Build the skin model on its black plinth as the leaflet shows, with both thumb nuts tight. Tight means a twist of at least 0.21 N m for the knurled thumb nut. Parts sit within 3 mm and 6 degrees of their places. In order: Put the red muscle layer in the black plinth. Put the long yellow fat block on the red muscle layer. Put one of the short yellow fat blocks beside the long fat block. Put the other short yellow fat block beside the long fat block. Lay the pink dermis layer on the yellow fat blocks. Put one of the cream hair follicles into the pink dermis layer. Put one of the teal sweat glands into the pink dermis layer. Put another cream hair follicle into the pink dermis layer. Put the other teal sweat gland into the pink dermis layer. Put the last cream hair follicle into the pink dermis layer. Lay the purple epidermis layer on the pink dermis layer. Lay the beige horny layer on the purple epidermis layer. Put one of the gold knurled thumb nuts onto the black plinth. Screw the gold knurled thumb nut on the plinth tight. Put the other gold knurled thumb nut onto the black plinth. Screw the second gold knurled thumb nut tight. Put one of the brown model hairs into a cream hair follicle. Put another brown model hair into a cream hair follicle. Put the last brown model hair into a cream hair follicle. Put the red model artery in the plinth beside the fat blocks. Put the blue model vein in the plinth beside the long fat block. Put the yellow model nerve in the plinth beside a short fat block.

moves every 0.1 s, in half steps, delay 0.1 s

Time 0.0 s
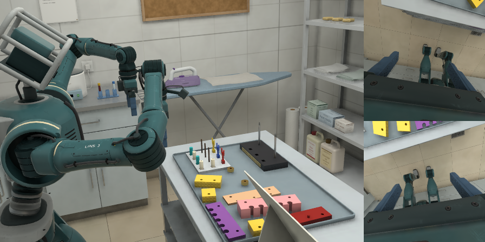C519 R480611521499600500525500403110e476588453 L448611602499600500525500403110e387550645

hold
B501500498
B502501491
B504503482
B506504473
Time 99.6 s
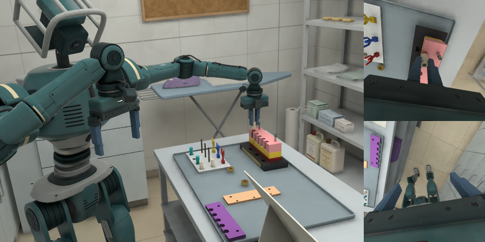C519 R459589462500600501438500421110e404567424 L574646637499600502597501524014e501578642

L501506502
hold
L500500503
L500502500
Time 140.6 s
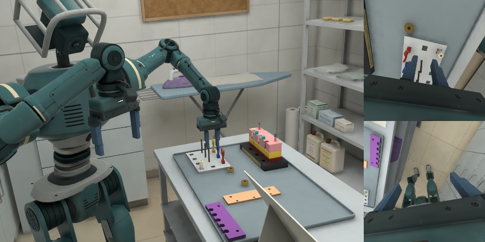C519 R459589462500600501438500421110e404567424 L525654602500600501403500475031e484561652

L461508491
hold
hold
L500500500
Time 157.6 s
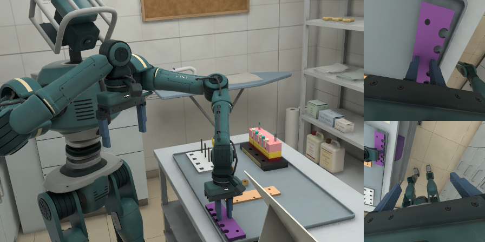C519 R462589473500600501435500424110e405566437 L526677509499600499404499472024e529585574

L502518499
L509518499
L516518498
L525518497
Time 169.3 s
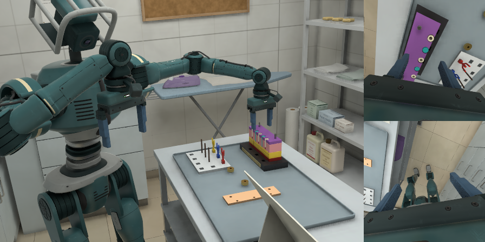C519 R462589473500600501435500424110e405567437 L577642615500600500411501455072e511576651

L459516380500432500500
L460532379498434501500
Re500502500 L461546383498436501500e539496445
L462556387498438501500
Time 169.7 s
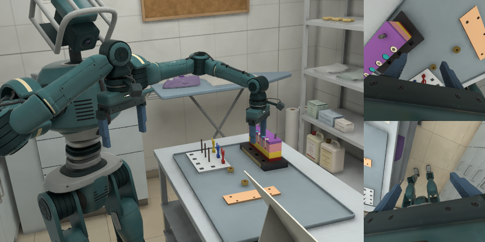C519 R462589473500600501435500424110e405567437 L568646589500600501443501418075e517576644

L466556389500440500500
L464562391500440500500
L463564389497438500500
L465558399497442500500e530516415
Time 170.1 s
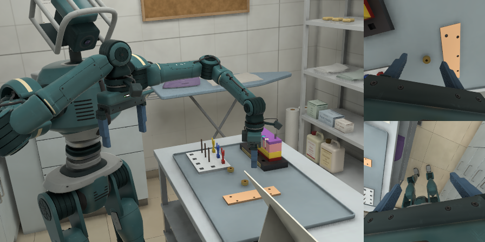C519 R462589473500600501435500424110e405567438 L560660564499600501485501401075e526577628

L470552409500450500500
L477542426500460500500
L482530447497470500500
L491516470497482500500
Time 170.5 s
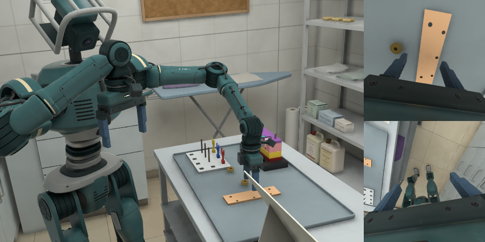C519 R462589473500600501435500424110e405567438 L553670546499600501520501402075e532581610

hold
hold
hold
L500516500
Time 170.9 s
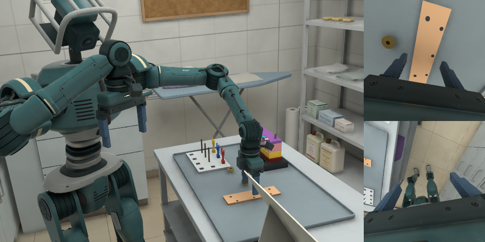C519 R462589473500600501435500424110e405567437 L553672544499600500525500403075e532583607

L498532501
L498538501502502499500
L501534502
L500520500
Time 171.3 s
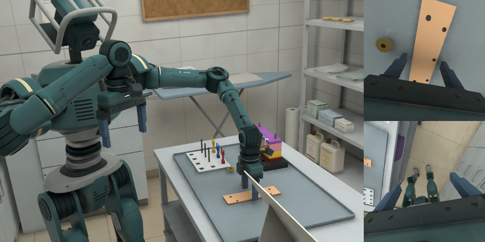C519 R462589473500600501435500424110e405567437 L552678544499600501524501403075e532585606

hold
hold
L500498500500500500472
hold
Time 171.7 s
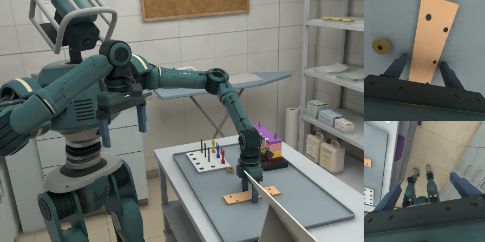C519 R462589473500600501435500424110e405567437 L552680544499600501524501403075e532587605

hold
hold
hold
hold
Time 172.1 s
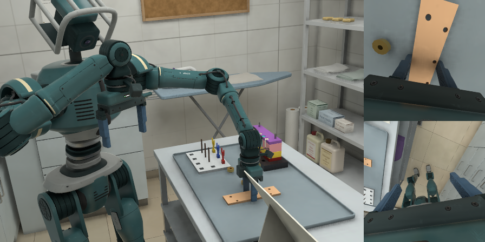C519 R462589473500600501435500424110e405567437 L552679544499600501524501403054e532587605

hold
L501500502500500500490
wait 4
L501480502
L504458509500502500500
L515442531498514501500e498468538
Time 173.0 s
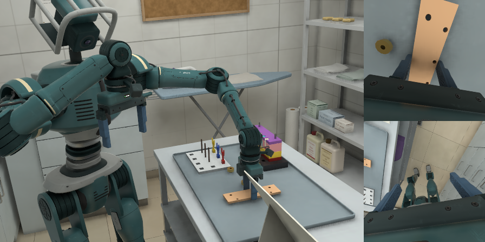C519 R462589473500600501435500424110e405567437 L553677544500600501524501403054e532586606

L525436556498528501500
L537436579500540500500
L544440594500548500500
L547440597500552500500
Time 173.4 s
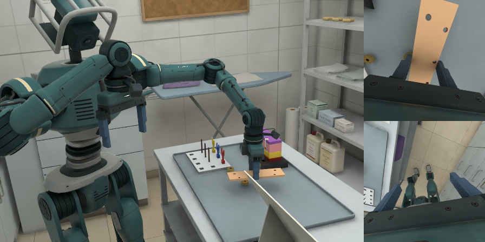C519 R462589473500600501435500424110e405567437 L559663558500600500500500400054e530579618

L547440597500552500500
L548440598503552500500
L546442600503552500500
L547444601500552500500
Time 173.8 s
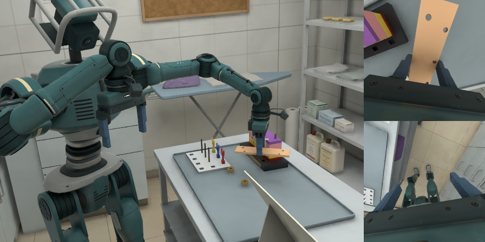C519 R462589473500600501435500424110e405567437 L570650579499600500462500407054e524576633

L549450603500552500500
L551462606502554499500
L552478608502556499500
L553492609502558499500
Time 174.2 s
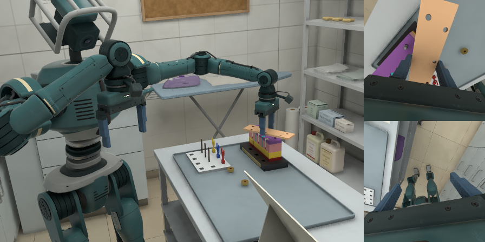C519 R462589473500600501435500424110e405567437 L581640602499600500429500429054e519575642

Re501500502 L553500609502558499500e502496496
L548502598502552499500e508494487
L543500585502546499500
L530502560502534499500
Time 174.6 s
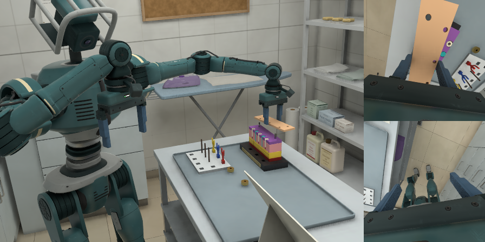C519 R462589473500600501435500424110e405567437 L591640625499600500407499463054e519575641

L519502538502522499500
L510500517
L503500505
hold
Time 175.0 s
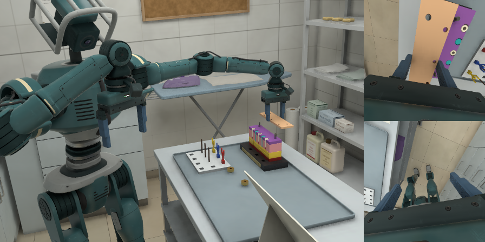C519 R462589473500600501435500424110e405567438 L595640632499600501403500476054e521575638

hold
L480502489501502502500
L460502482502502503500
L448500475502500506500
L443502472503500508500
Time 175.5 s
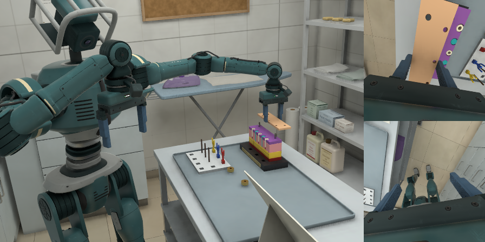C519 R462589473500600501435500424110e405567437 L591641630498600502403499476054e519575642

L458510479502500506500
L477514489
L492512496
L499504498
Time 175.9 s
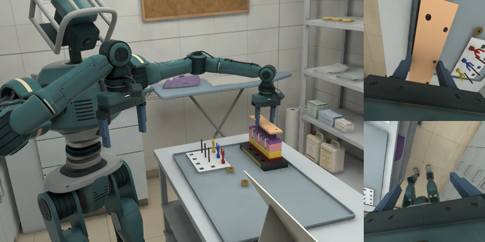C519 R462589473500600501435500424110e405567438 L582642626495600504403496476054e515576647

hold
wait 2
L500500500
L500502500
L500506500501500502500
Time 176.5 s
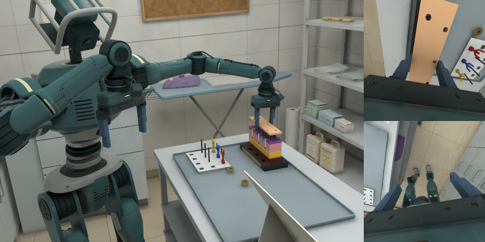C519 R462589473500600501435500424110e405567438 L582643625495600503403496476054e515576647

L500508500
L500508500
L500508500
L500508500
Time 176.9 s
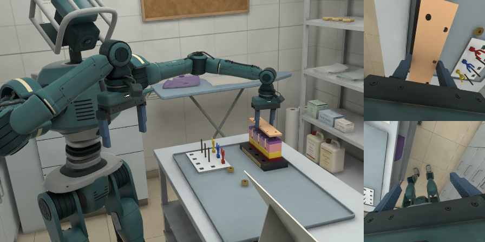C519 R462589473500600501435500424110e405567438 L582645625494600504403495476054e515576647

L500510500
L500510500
L502508499
L503508500
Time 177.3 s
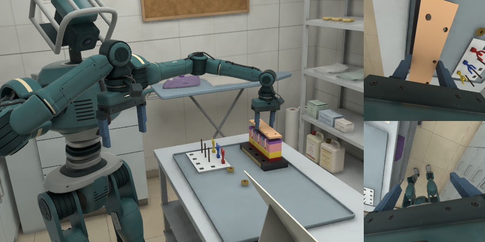C519 R462589473500600501435500424110e405567438 L582647625494600504403495476054e515577646

L503508500
L503510500
L503510500500500497500
L503508500
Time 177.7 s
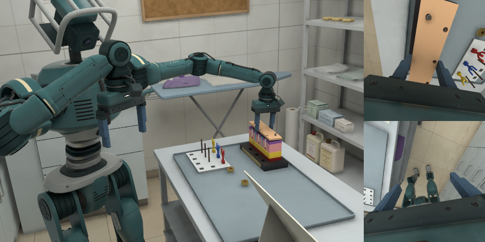C519 R462589473500600501435500424110e405567437 L582649625494600504403495476054e516577646

L503508500498500494500
L501510502496500491500
L501510502495500493500
L501508502497500495500
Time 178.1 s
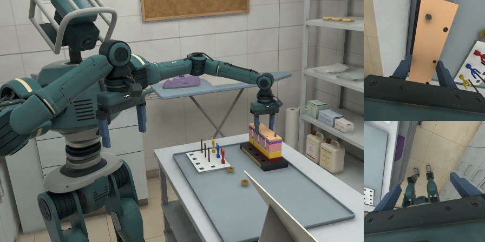C519 R462589473500600501435500424110e405567438 L582650625499600502403499476054e514577648

L501506502
hold
hold
L501500502
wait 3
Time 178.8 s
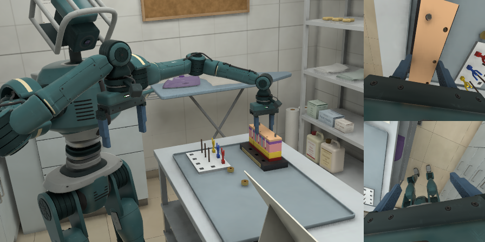C519 R462589473500600501435500424110e405567437 L582651625500600500403500476054e513577649

L500500500
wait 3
L500500500500500500514
L500500500500500500513
hold
hold
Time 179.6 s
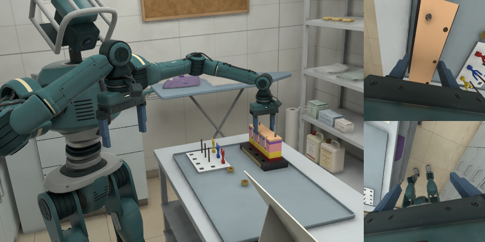C519 R462589473500600501435500424110e405567438 L582651625500600500403500476067e513577649

L500496500
L496482498
L490466493500498500500
L468462476500488500500
